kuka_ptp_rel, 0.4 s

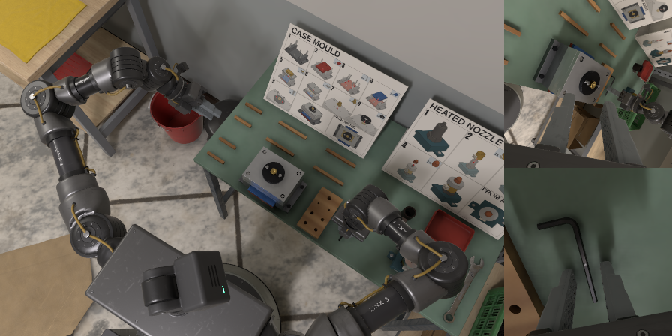R joints 97 35 -116 110 -67 -2 -10, 482 -260 16, 0 0 -100, -13 -99 0, 26. L joints 100 60 -80 111 -61 25 -10, 520 237 277, 19 -68 -71, 19 -68 70, 28. Torso joints 705. Base. Camera 82 -179 1347, 30 20 -93, 51 -86 -2

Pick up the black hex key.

R: PTP_REL {A1 -0.30, A2 -0.08, A3 -0.08, A4 -0.26, A5 0.15, A6 -0.19, A7 -0.18}
R: GRIP(0.4)
